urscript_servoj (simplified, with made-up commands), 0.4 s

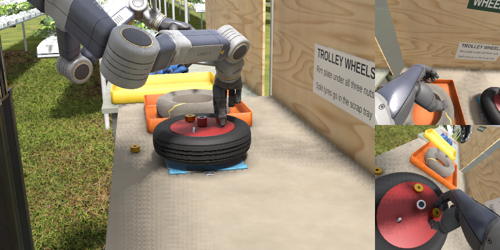R joints 37 59 -86 75 88 -62 -54, 498 -69 109, 0 -1 -100, 11 99 -1, 36, tips 15 21 124, 24 72 125, 6 72 125, -10 40 66, -21 39 59. L joints 82 22 -45 107 61 -82 10, 460 311 242, 23 -64 -73, -96 -27 -6, 65, tips 15 -7 124, 21 -87 125, 4 -87 126, -13 -87 122, -28 -89 109. Torso joints 716. Base. Camera 291 -1253 457, 9 95 -29, 99 -11 -3
right: servoj([0.6445, 1.0233, -1.4925, 1.3074, 1.5297, -1.0790, -0.9509])
right: rq_move(160)
right: set_thumb([0.015, 0.021, 0.124])
right: set_index([0.024, 0.072, 0.125])
right: set_middle([0.006, 0.072, 0.125])
right: set_ring([-0.010, 0.040, 0.066])
right: set_little([-0.021, 0.039, 0.059])
left: servoj([1.4266, 0.3861, -0.7917, 1.8686, 1.0674, -1.4300, 0.1829])
left: rq_move(82)
left: set_thumb([0.015, -0.007, 0.124])
left: set_index([0.021, -0.087, 0.125])
left: set_middle([0.004, -0.087, 0.126])
left: set_ring([-0.013, -0.087, 0.122])
left: set_little([-0.028, -0.089, 0.109])
set_torso([0.716])
set_base([0.000, 0.000, 0.0000])

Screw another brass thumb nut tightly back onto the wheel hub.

right: servoj([0.2576, 1.1583, -1.4070, 0.7800, 1.7713, -1.5895, -1.9112])
right: rq_move(202)
right: set_thumb([0.015, 0.029, 0.124])
right: set_index([0.024, 0.066, 0.125])
right: set_middle([0.006, 0.067, 0.125])
right: set_ring([-0.010, 0.040, 0.065])
right: set_little([-0.021, 0.039, 0.058])
left: servoj([1.4287, 0.3831, -0.7920, 1.8680, 1.0672, -1.4304, 0.1791])
left: rq_move(83)
left: set_middle([0.004, -0.088, 0.126])
set_torso([0.717])
set_base([0.000, 0.000, 0.0003])
